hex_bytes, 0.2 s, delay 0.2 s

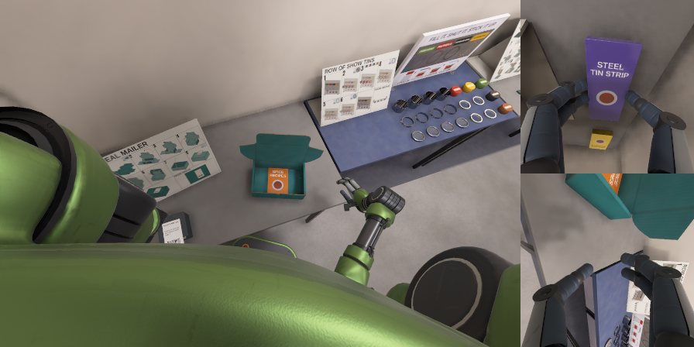R 353 860 293, -34 64 69, -29 -77 58, 39, tips 0 -29 145, 12 27 147, -12 27 146. L -679 969 262, -7 98 21, -93 1 -37, 50, tips 0 34 145, 12 -33 146, -12 -33 147. Base. Camera 1001, 0 92 38, 100 0 0

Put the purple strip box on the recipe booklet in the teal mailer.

8017FD7FB800800800B018008008008008008008008008007EB84357064D914952B95800800800800800800800800800800800800
